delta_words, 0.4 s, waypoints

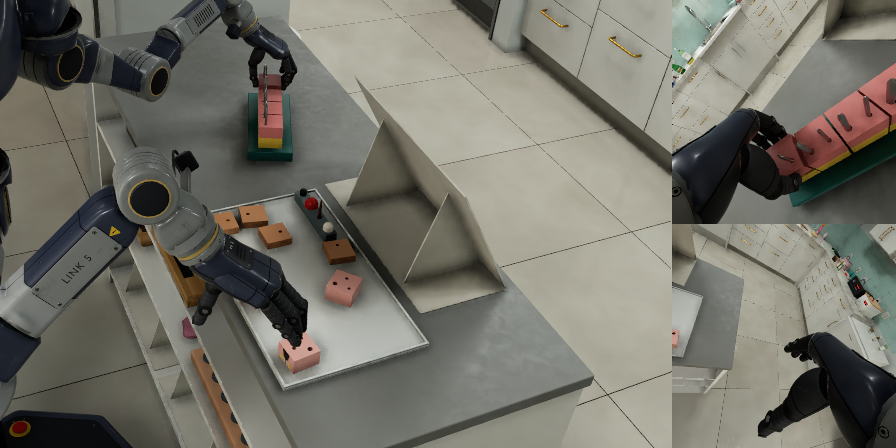R -35 789 780, 0 100 0, 100 0 0, 96, tips 15 -12 123, 21 106 124, 4 106 125, -13 107 122, -28 104 102. L -54 1067 1832, 0 100 0, -100 0 -5, 47, tips 16 -15 124, 22 -77 126, 5 -77 125, -13 -77 122, -27 -74 109. Base. Camera 1151, 6 63 78, 100 -9 0

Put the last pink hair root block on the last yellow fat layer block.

R right 0 tipaway 0 L down 9 tipaway 0 close 1t500501500i500499500m500499500r500499500l500500500 B500500500
